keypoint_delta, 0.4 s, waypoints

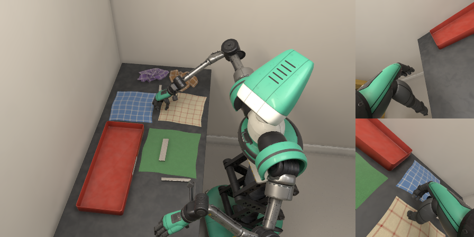R -99 1322 1300, -2 100 -1, -100 -1 8, 34, tips 15 22 125, 24 71 126, 6 72 126, -10 40 66, -21 39 60. L -24 1196 509, 0 100 0, 99 0 15, 96, tips 15 12 123, 21 -106 124, 4 -106 125, -13 -107 122, -28 -104 102. Base. Camera 2229, 0 74 68, 100 0 0

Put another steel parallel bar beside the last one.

R485502662499500503508501499t500502500i500498500m500498500l500500500 B500500500
